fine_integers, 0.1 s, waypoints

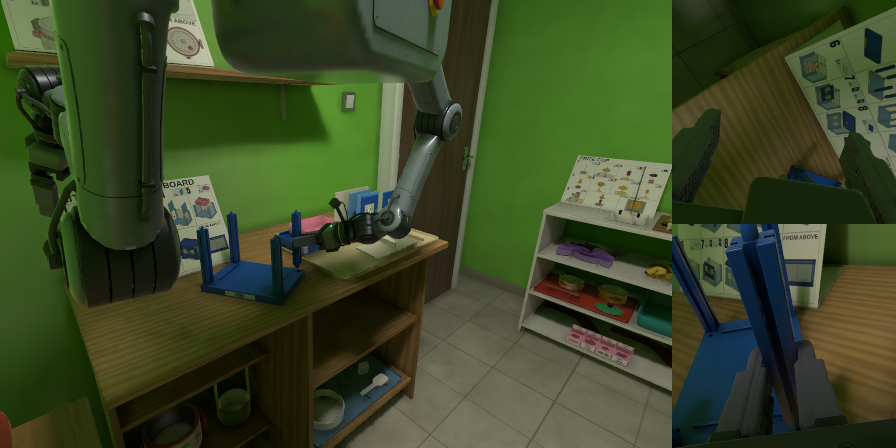R 325 -334 124, 93 25 -27, 26 -97 -1, 21. L 524 128 333, 49 -11 -86, 47 -80 37, 94. Base. Camera -233 418 500, 47 -82 -33, -86 -51 2
32538,-33420,12352,-23674,-3040,-17867,2121,52370,12776,33281,26738,8428,6611,9400,0,0,0

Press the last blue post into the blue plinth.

32518,-33453,12282,-23723,-3032,-17815,29,52363,12685,33246,26825,8307,6476,9400,4,4,4
